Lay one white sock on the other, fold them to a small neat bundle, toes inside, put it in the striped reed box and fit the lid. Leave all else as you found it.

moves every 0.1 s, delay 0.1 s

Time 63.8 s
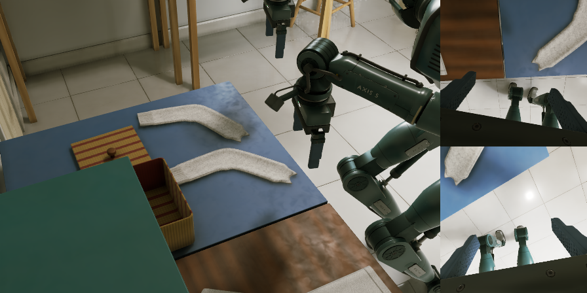C542 R538668538500600500487500599110e576625602 L545671438500600500487500599110e608628399

hold
R500498500 L500498500
R500493500e500493500 L500493500e500493500
R500486500e500485500 L500485500e500485500
R500480500e500480500 L500479500e500480500
R500475500e500478499 L500475500e500478501
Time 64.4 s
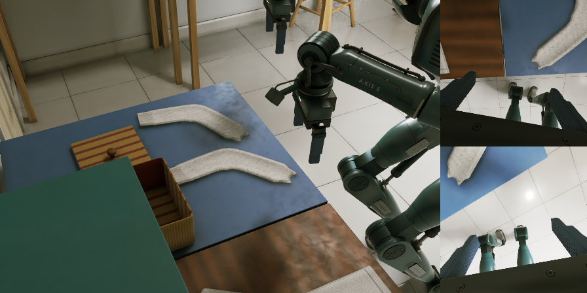C542 R538664538500600500487500599110e576622602 L545666438500600500487500599110e608624399

R500476500e500479499 L500477500e500479501
R500479500e500481500 L500480500e500481500
R500481500e500481500 L500481500e500481500
R500482500e500481500 L500482500e500481500
R500482500e500481500 L500481500e500481500
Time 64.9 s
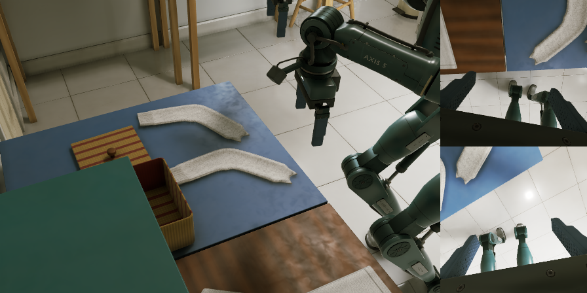C542 R538652538500600500487500599110e576611601 L545654438500600500487500599110e608613399

R500481500e500481500 L500481501e500481500
R500481500e500481500 L500481501e500481500
R500482500e500481500 L500482500e500481500
R500482500e500481500 L500482500e500482500
R500482500e500482500 L500483500e500482500
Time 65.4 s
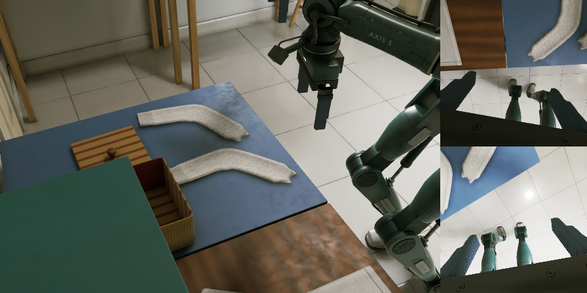C542 R538642538500600500487500599110e576600601 L545644438500600499487500599110e608603399

R500483500e500483500 L500483500e500482500
R500486500e500484501 L500486500e500484499
R500493500e500489501 L500493500e500489499
hold
hold
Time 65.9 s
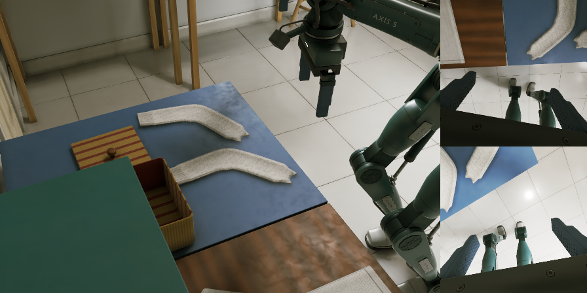C542 R538635538500600500487500599110e576592602 L545638438500600500488500599110e608594399

hold
hold
R498504500499505499495 L503504504500499500495
R496511500499510498485 L506510509500498500486
R493520500498518497500 L510519517500496500500
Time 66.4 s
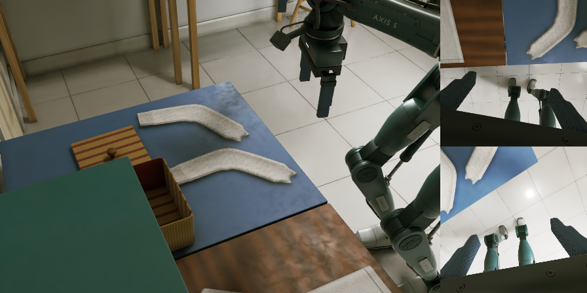C542 R537636538501600499492501600103e576592602 L546639439500600500486500599105e609594399

R490527499497526496487 L514525523501495500487
R488532499496530496500 L517530527501495500500
R487533499496531496490 L518531528501494500490
R487534499496532495500 L519532529501494500500
R487534498496532495490 L518532529501494500490
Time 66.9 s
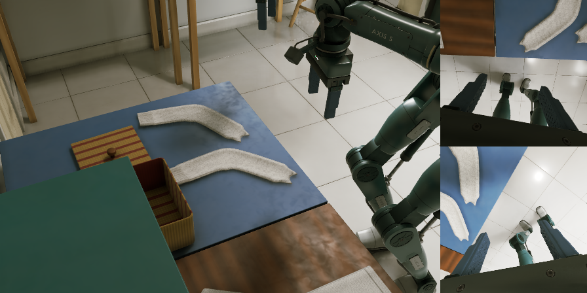C542 R531652537506599491541505591076e574600602 L554654452499600501477499597077e608599398

R487534498496532495500 L518532529501494500500e491508507
R487533498496532495489 L518532529501494500491
R487533499496532496500 L518532529501494500500
R486534499496532496489 L518532529500494500490
R486534499495532495500e499513499 L518532529500494500500
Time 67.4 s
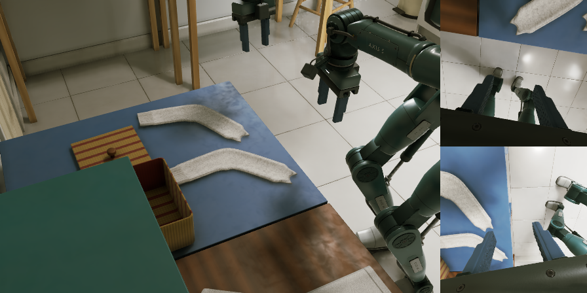C542 R524671536507598480586504551052e573609601 L564671468499600502466498594055e603605402

R486533498495532495489 L518531529501494500490
R486531499496531496500 L517530527501494500500
R487530499497528496500 L516528525501494500500
R490523500498521497500 L512521520501496500500
R494514500498514498500 L507513512501498501500
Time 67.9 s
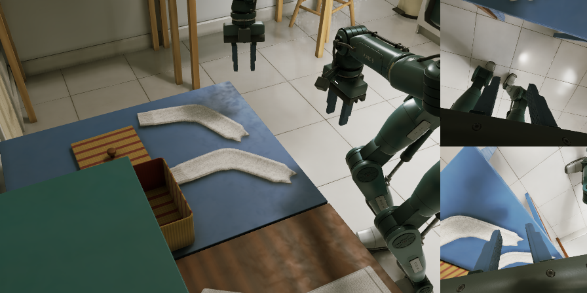C542 R517688536501595470600498497037e572617600 L573687483499600503456497590041e596614410

R497506499 L504507505
R499502500500502500500 L502502502500499500500
hold
R500499500
hold
hold
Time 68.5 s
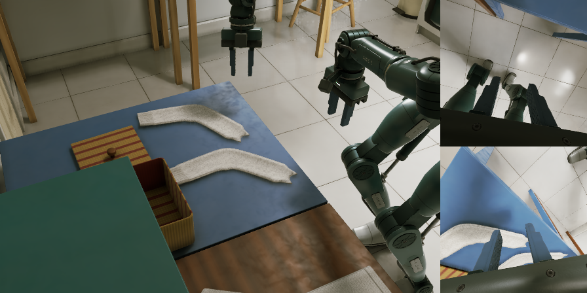C542 R516690536500595469599497488037e572619599 L575690485498600503454496589041e594616412

B502499503
B506495510
B513489521
B520483532
B526479541
B531475550
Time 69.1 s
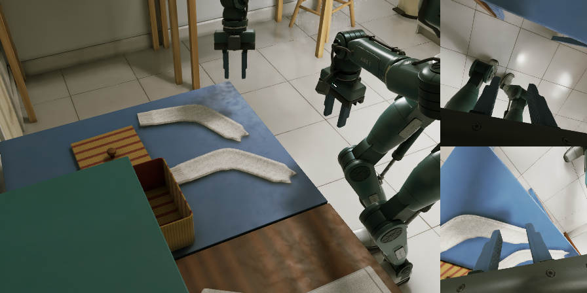C542 R510690531501595469600497494037e562619597 L571690483498600503449496586041e594616412

B536472557
B540469563
B542467566
B543466569
B543467568
